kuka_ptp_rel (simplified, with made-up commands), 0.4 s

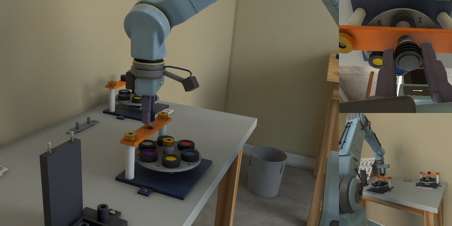R joints -37 37 -14 90 -8 64 -13, 551 260 123, 1 -1 -100, 28 -96 1, 27. Torso joints 505. Base. Camera 224 867 367, 39 -86 -32, -90 -43 5

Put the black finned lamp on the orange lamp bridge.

PTP_REL {A1 -0.07, A2 0.39, A3 0.12, A4 0.20, A5 0.28, A6 -0.68, A7 0.33}
GRIP(17.2)
